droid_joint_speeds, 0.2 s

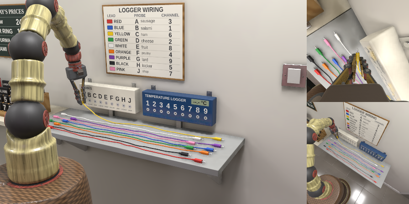R joints -29 21 23 79 -5 52 -28, 621 304 92, 11 -2 -99, 86 -50 11, 11. Torso joints 146. Base. Camera -636 -837 549, 83 48 -28, 49 -87 -3

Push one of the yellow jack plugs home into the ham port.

[0.10, -0.09, 0.03, 0.07, 0.09, 0.06, 1.23, 1.00, 0.000, 0.000, 0.000, 0.00]
